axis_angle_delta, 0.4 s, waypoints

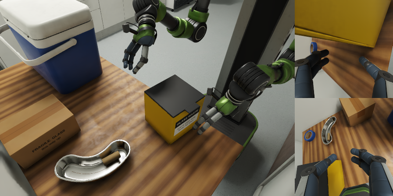R 615 -203 216, 63 4 -78, -23 -94 -24, 34, tips 0 -26 145, 12 25 146, -12 25 147. L 558 86 59, 69 -25 -68, -71 -3 -70, 74, tips 0 46 145, 12 -45 146, -12 -45 146. Camera 975 225 632, -49 -49 -72, -69 72 -2

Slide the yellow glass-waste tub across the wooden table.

right position: -6.8 -4.0 3.3; rotation: -0.82 -0.18 0.55 1.2; gripper: 3.4; thumb: 0.0 0.0 0.0; index: 0.0 0.0 0.0; middle: 0.0 -0.1 0.0
left position: 0.0 0.0 0.0; gripper: 7.5; thumb: 0.0 0.0 0.0; index: 0.0 0.0 0.0; middle: 0.0 0.0 0.0
